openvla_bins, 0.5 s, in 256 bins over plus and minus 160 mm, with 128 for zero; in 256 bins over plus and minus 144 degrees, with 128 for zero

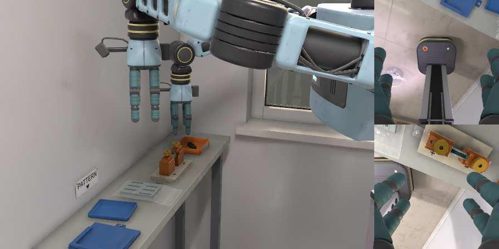R -20 4 1474, -1 95 31, -9 -31 95, 69, tips 18 -43 131, 19 42 131, -19 42 131, -19 -43 131. L -83 -37 967, 0 95 30, -8 -30 95, 112, tips 19 66 131, 19 -66 131, -19 -66 131, -19 66 131. Base. Camera 618, 1 -95 -30

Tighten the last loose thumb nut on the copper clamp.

174 121 109 128 128 128 159 128 128 128 128 128 128 128 128 128 128 128 128 128 128 128 128 128 128 255 128 128 128 128 128 128 128 128 128 128 128 128 128 128 128
